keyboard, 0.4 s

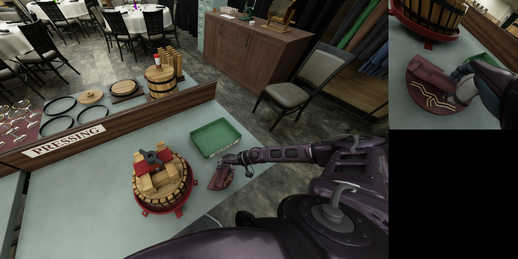R 155 656 256, -11 98 -18, -86 0 50, 29, tips 13 15 105, 20 57 105, 5 57 105, -8 34 55, -17 33 50. Base. Head -14 52. Camera 1447, 0 78 62, 100 0 0

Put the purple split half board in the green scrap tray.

> a1 r7 x17 thumb 2 19 -8 index -1 -11 -4 middle -1 -10 -5 ring 0 0 -3 little 0 0 -3
